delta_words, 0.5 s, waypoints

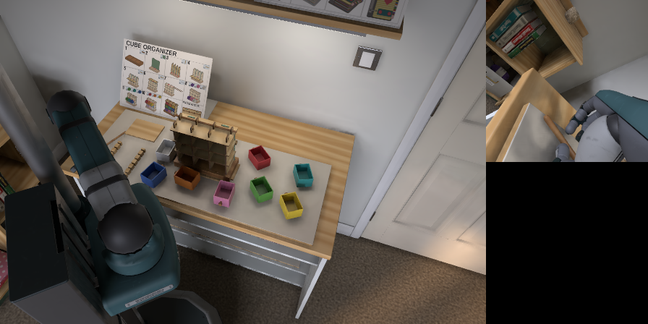R -594 1096 937, 13 96 26, -79 -6 61, 8, tips 18 30 106, 18 64 108, 6 44 74. Base. Camera 1108, 2 76 65, 100 -3 0

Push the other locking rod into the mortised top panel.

R down 3 tipaway 0 close 7t500505500i500495500m500500500
